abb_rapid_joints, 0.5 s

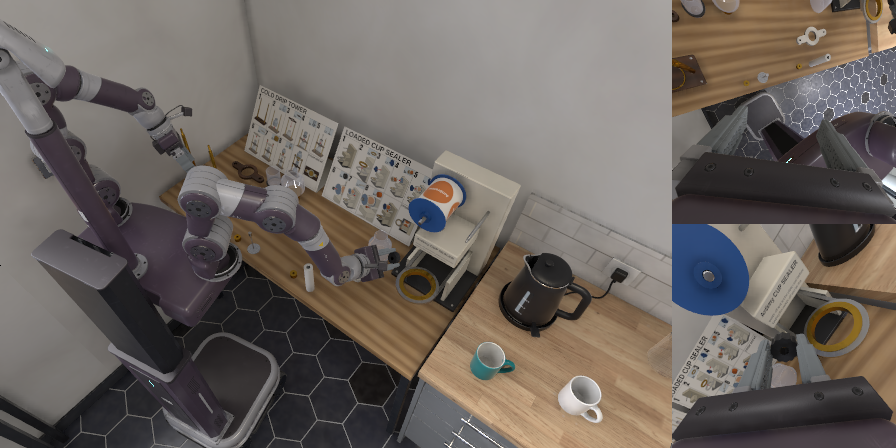R joints 68 10 84 65 -47 -48 -127, 351 -583 252, 77 -46 -44, -64 -56 -53, 34. L joints -13 -7 -1 142 37 43 129, 279 45 437, 6 -43 -90, -62 -73 30, 94. Torso joints 917. Base. Camera -413 -777 1352, 57 28 -77, 44 -90 -1
T_ROB_R: MoveAbsJ [67.7,9.6,84.2,64.6,-47.0,-47.5,-126.7], vmax, fine, tool0;
T_ROB_R: g_MoveTo 34.5;
T_ROB_L: MoveAbsJ [-12.7,-7.4,-1.2,142.1,36.6,42.9,128.9], vmax, fine, tool0;
T_ROB_L: g_MoveTo 94.0;
Set_torso [917.2];
Set_base [0.0,0.0,0.0];

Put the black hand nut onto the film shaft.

T_ROB_R: MoveAbsJ [72.7,16.7,83.4,52.4,-62.8,-72.5,-138.2], vmax, fine, tool0;
T_ROB_R: g_MoveTo 20.5;
